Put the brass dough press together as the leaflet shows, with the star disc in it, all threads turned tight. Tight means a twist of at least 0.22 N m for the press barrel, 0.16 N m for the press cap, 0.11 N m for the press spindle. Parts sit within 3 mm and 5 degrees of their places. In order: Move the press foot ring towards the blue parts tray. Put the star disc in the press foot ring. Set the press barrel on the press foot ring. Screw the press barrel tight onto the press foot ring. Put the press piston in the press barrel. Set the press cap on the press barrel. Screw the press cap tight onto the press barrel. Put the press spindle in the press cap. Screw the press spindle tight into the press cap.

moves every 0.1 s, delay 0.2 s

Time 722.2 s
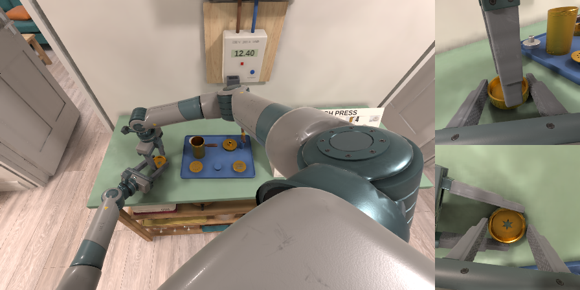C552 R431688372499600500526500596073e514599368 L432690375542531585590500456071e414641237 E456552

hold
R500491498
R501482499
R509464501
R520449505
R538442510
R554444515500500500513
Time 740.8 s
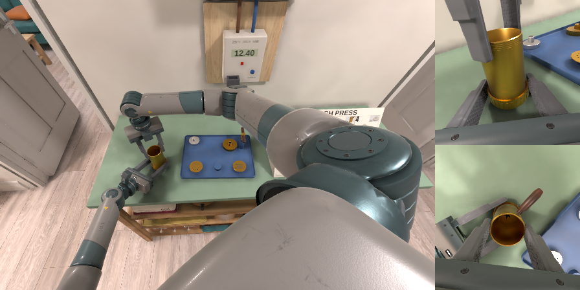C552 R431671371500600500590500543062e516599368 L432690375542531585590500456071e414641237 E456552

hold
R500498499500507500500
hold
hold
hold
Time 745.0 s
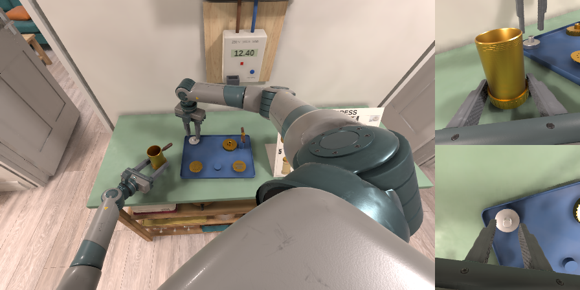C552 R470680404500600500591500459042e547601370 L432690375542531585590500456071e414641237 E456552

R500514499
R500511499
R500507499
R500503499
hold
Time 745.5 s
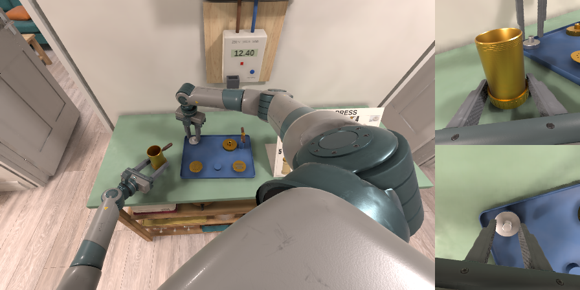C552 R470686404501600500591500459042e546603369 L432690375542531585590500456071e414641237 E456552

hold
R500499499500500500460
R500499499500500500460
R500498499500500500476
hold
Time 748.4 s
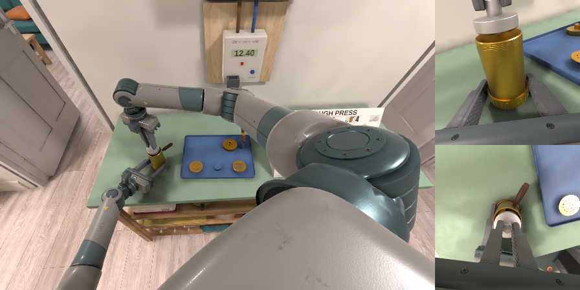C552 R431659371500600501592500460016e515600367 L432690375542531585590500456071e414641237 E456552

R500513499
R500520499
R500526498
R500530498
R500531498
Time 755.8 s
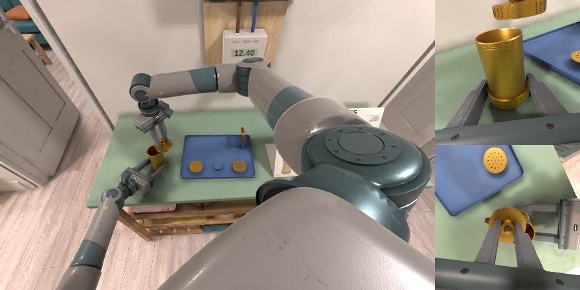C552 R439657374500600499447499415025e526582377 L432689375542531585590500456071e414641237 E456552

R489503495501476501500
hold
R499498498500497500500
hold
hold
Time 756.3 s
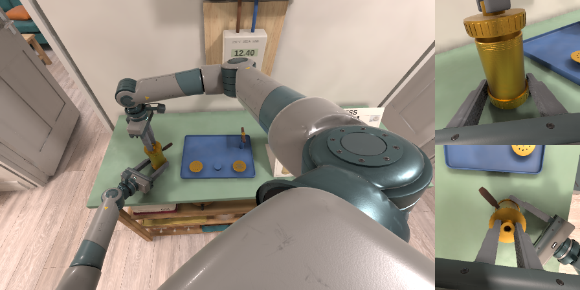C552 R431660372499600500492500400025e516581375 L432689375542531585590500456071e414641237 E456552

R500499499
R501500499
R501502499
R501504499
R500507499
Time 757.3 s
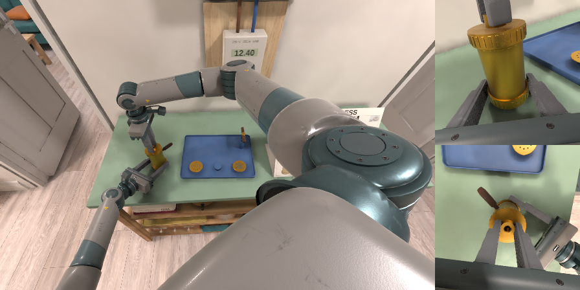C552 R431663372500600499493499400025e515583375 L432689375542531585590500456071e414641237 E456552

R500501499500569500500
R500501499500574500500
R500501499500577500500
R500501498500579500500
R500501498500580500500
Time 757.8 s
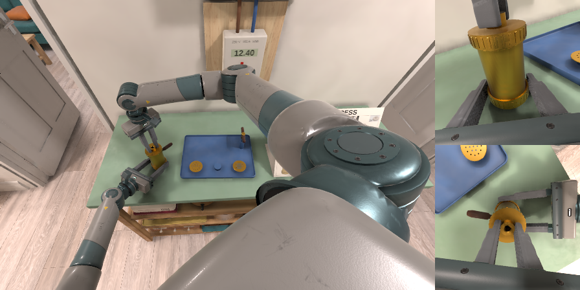C552 R430663372499600500424499435025e515586374 L432689375542531585590500456071e414641237 E456552

R500501498500580500500
R500501498500580500500e498520491
R500501498500580500500
R500501498500580500500
R500500499500580501500
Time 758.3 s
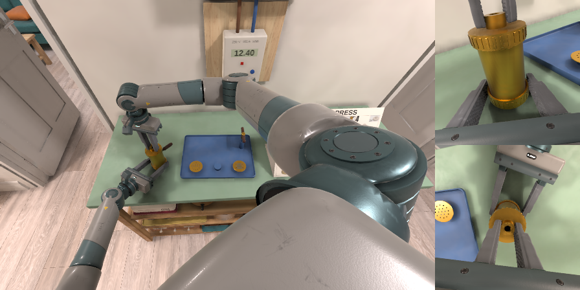C552 R431663372500600500407500537025e516591372 L432690375542531585590500456071e414641237 E456552

R500500499500580501500
R500500499500581501500
R500500499500581500500
R500500499500580500500
R500500499500580500500
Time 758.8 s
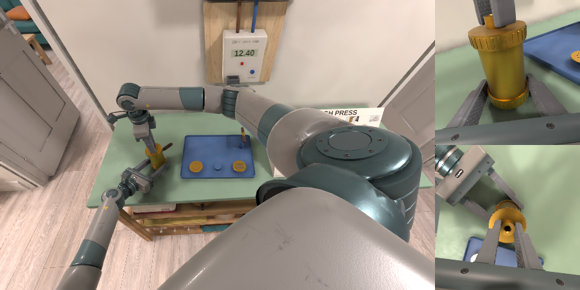C552 R431663372500600500491500600025e516598369 L432690375542531585590500456071e414641237 E456552

R500500499501580500500e493522485
R500500499501580500500
R500500499500580500500
R500500499500580500500
R500500499500580500500
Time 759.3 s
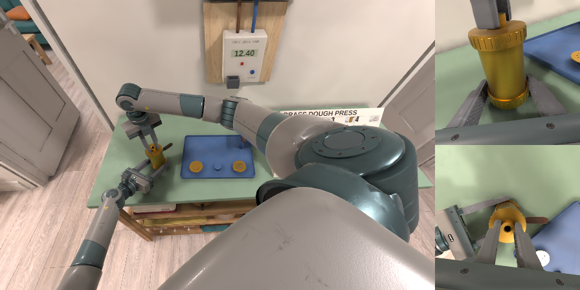C552 R431664372500600500585500553025e515606364 L432690375542531585590500456071e415641237 E456552

R500500499500580500500
R500500499500580500500e488524478
R500500499500580500500
R500500499500579499500
R500500498500579499500
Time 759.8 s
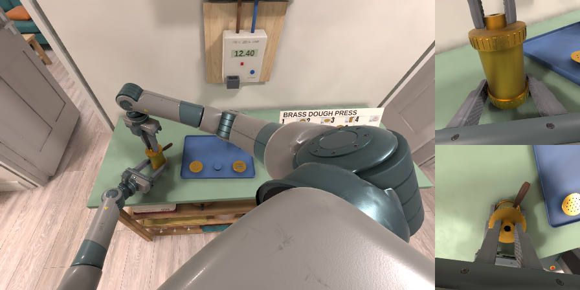C552 R431664372500600499585500448025e513615357 L432690375542531585590500456071e415641238 E456552

R500500498500570499500
R500500498500548500500
R500500498500525500500
hold
hold
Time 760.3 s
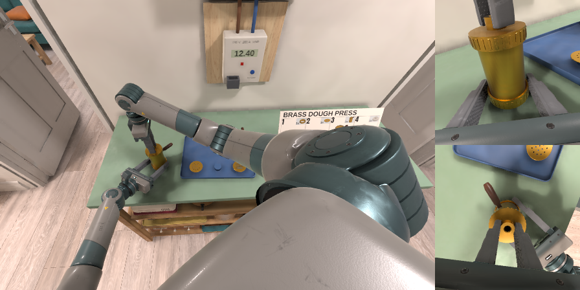C552 R431664372500600499510499400025e508623348 L432690375542531585590500456071e415641238 E456552

hold
R500501499500500500511
hold
hold
hold
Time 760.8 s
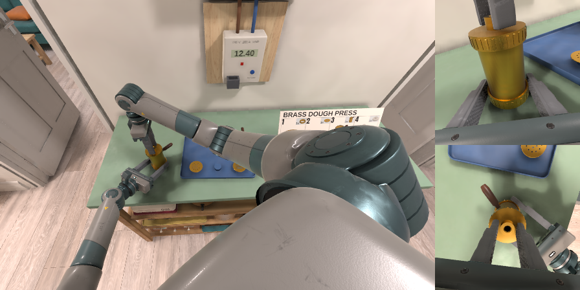C552 R431664372500600499505499400036e507624348 L432690375542531585590500456071e415641238 E456552

R501498498500498500500
R501498498500481500500e506488514
R500498499500458500500e513475529
R500498499500438500500e515466536
R501498499500427500500
R501499499500423500500
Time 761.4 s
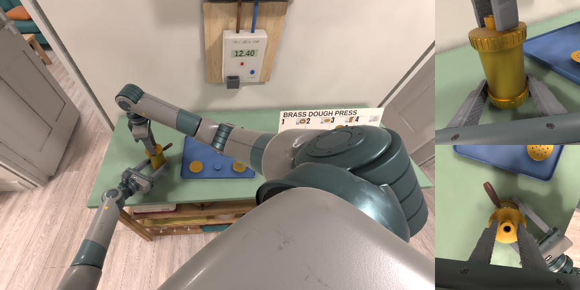C552 R430664372500600500522500402036e509621351 L432690375542531585590500456071e415641238 E456552

R501499499499423500500
R501499499499423500500
R500498499499423500500
R501498499500423501500
R500498499500423501500
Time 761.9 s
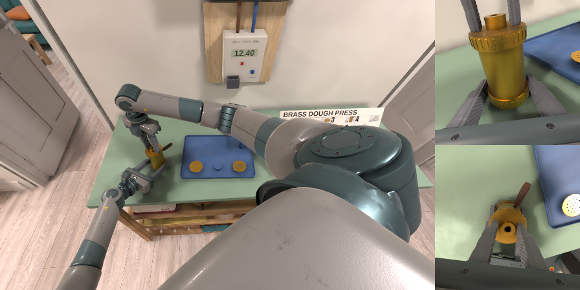C552 R430664372501600500595499468036e513609362 L432690375542531585590500456071e414641237 E456552

R501499499500423500500
R500499498499422500500
R500498498499422500500
R500498499500422500500
R500498499500423500500
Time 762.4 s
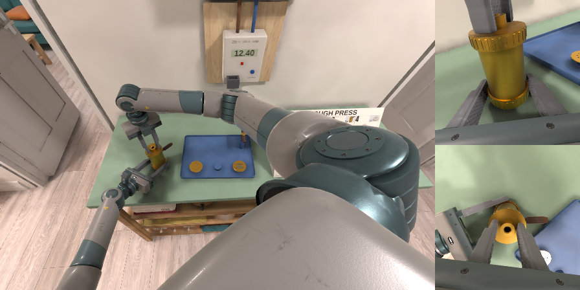C552 R431664372501600501574499568036e515601367 L432690375542531585590500456071e414641237 E456552

R500499499500423500500
R500499499500423500500e498488505
R500499499500423500500
R500499498500422500500
R500498498500422500500
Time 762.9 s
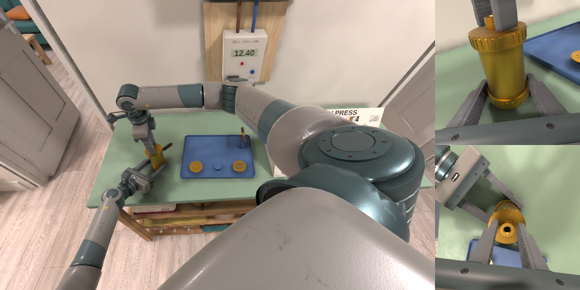C552 R431664372500600501476499597036e516594371 L432690375542531585590500456071e414641237 E456552

R501499498500422500500
R500498499500424500500
R500499499500442500500
R500498499500465500464
hold
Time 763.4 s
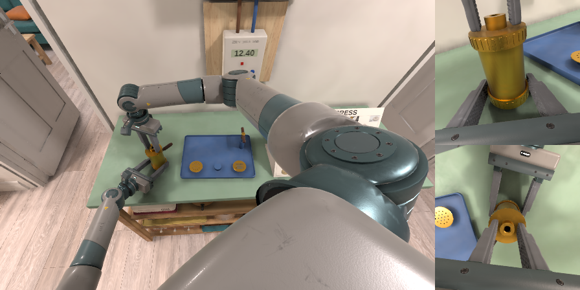C552 R431664372499600500403499525036e516588373 L432690375542531585590500456071e414641237 E456552

R500499498
hold
R500499498500502500500
R500499498500520500500
R500499498500543500500
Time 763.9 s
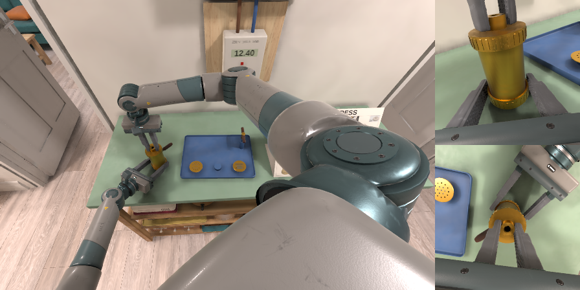C552 R431664372499600500400499495025e516587374 L432690375542531585590500456071e414641237 E456552

R500499498500563500500
R500499498500574500500
R500499498500577500500
R500499498500578500500
R500499499500579500500
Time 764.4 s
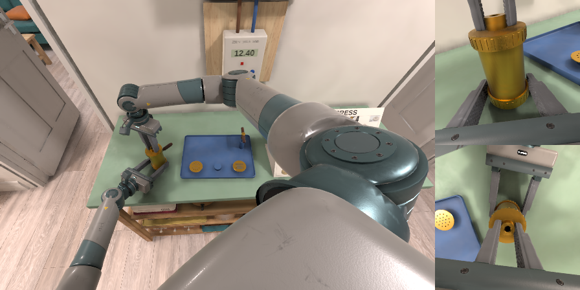C552 R431664372500600500413500549025e516589372 L432690375542531585590500456071e414641237 E456552

R500499499500579500500
R500499499500579500500e497519490
R500499499500579500500
R500499499501579500500
R500499499501579500500
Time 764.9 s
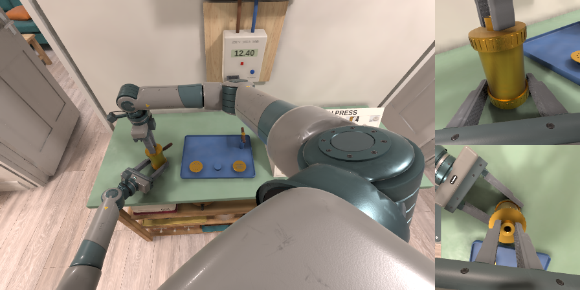C552 R431664372501600500503500600025e516595370 L432690375542531585590500456071e414641237 E456552

R500499499501579500500
R500499499501579500500
R500499499501578500500
R500499498501578500500
R500499498500578500500e493523484
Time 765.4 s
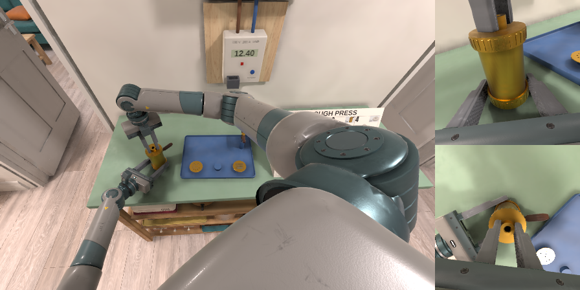C552 R431664372501600500590500544025e515603366 L432690375542531585590500456071e414641237 E456552

R500499498500579500500
R500499498500579500500
R500499499500579500500
R500499499500579500500
R500499498500577500500
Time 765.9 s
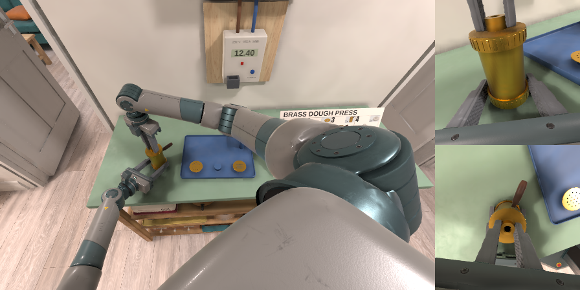C552 R431664372500600499581500441025e514612360 L432690375542531585590500456071e414641237 E456552

R500499498500559500500
R500499498500535500500
R500499498500515500500
hold
hold
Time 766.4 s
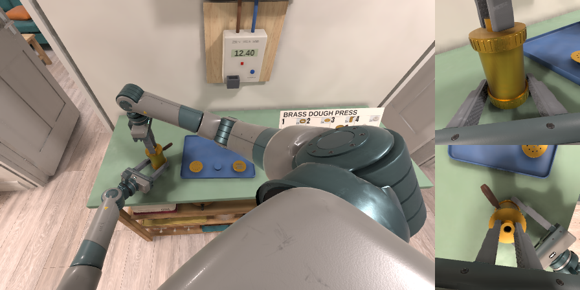C552 R431664372500600500502500400025e511619353 L432690375542531585590500456071e414641237 E456552

hold
R500499498500500500511
hold
hold
R501498499
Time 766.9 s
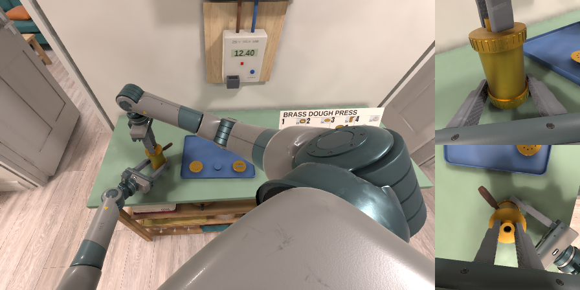C552 R431664372500600500498500400027e511620353 L432690375542531585590500456071e414641237 E456552

R501498499500491500500
R501498499500469500500
R500498499500447500500
R500499499500432500500
R500499499500426500500e504479517
R501499499500423500500
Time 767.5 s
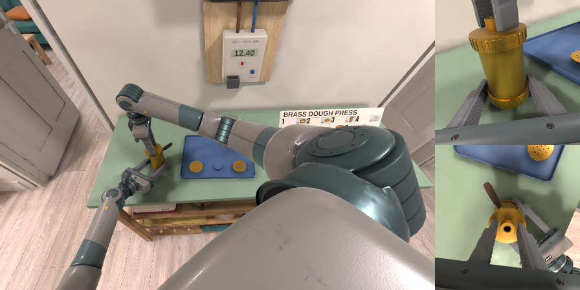C552 R431664372500600500523500403036e512617355 L432690375542531585590500456071e414641237 E456552

R501498499500423500500
R500499499500422500500
R500498499500423500500
R500499498500423500500
R500498498500423500500
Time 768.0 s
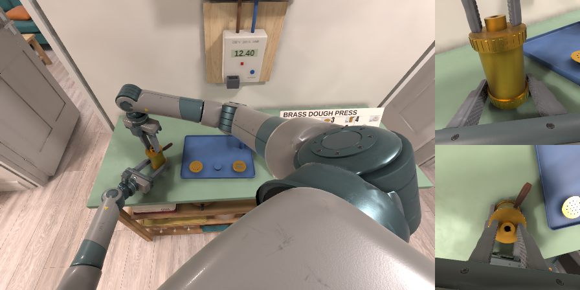C552 R431664372501600500596499471036e514609362 L432690375542531585590500456071e414641237 E456552

R500498499500422500500
R501499499499422500500
R500499499499422500500
R500499499499423500500
R500498499500423500500
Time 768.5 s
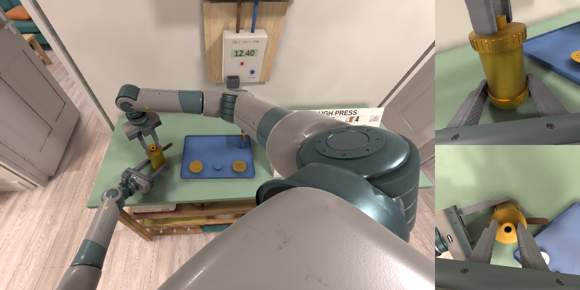C552 R431664372501600501571499571036e515600367 L432690375542531585590500456071e414641237 E456552

R500498498500423500500e499487506
R500498498500423500500
R501499498500423500500
R500499499500422500500
R500499499500422500500
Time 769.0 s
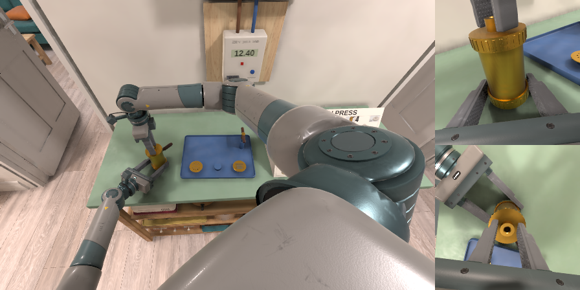C552 R431664372500600501472499596036e516594371 L432690375542531585590500456071e414641237 E456552

R500499498500422500500
R500498499500432500500
R500498498500454500500
R500498499500476500464
hold
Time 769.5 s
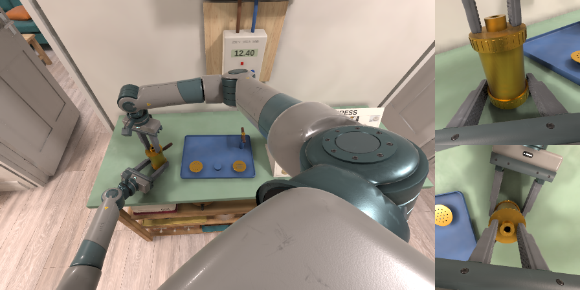C552 R431664372499600501403499523036e516588373 L432690375542531585590500456071e414641237 E456552

hold
hold
R500499499500509500500
R500499499500530500500
R500499499500552500500
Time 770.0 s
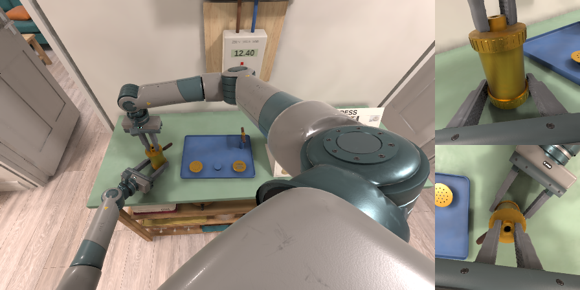C552 R431664372499600500400499502025e516587374 L432690375542531585590500456071e414641237 E456552

R500499499500567500500
R500499499500573500500
R500499499500575500500
R500499499500576500500
R500499499500576500500e497518491
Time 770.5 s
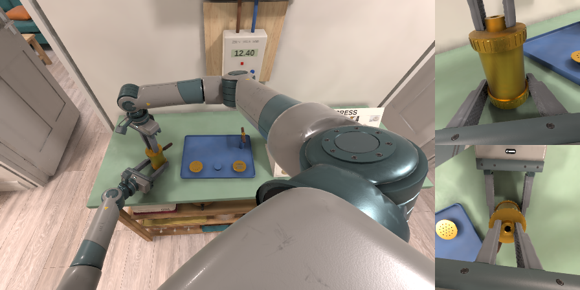C552 R431664372500600500421500562025e516590372 L432690375542531585590500456071e414641237 E456552

R500499499501576500500
R500499499501576500500
R500499499500576500500
R500499498500575500500
R500499498500575500500
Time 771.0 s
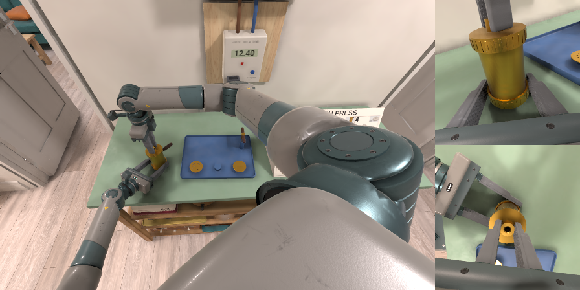C552 R431664372500600500514500599024e516597369 L432690375542531585590500456071e415641237 E456552

R500499498500575500500
R500499498500576500500
R500499498500576500500
R500499498500576500500
R500499498500576500500e493522484
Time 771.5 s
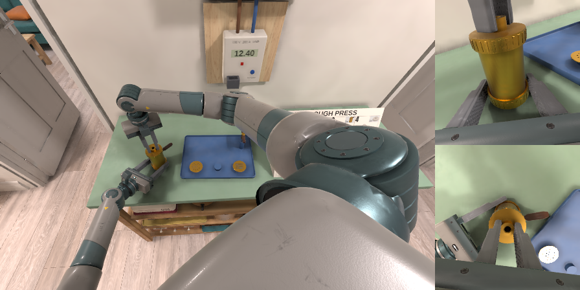C552 R431665372500600500593500538024e515603366 L432690375542531585590500456071e415641237 E456552

R500499498500576500500
R500499498500576500500
R500499498500575500500
R500499498500575500500
R500499498500567500500
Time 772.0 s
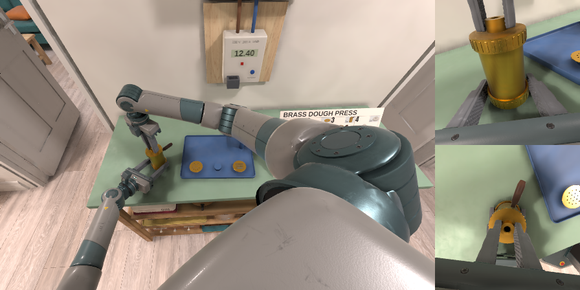C552 R431665372500600500579500438024e514612360 L432690375542531585590500456071e414641237 E456552

R500499498500546500500
hold
hold
hold
hold
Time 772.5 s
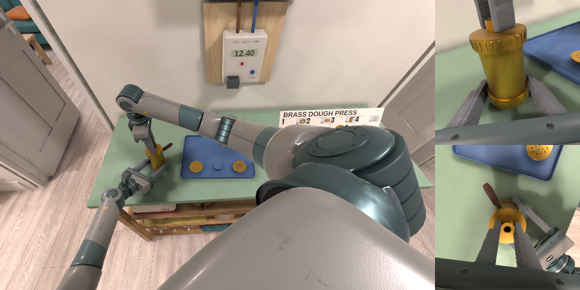C552 R431665372500600500511500401024e511618354 L432690375542531585590500456071e414641237 E456552

R500499498500500500512
hold
hold
R500499499
R500499499500499500500
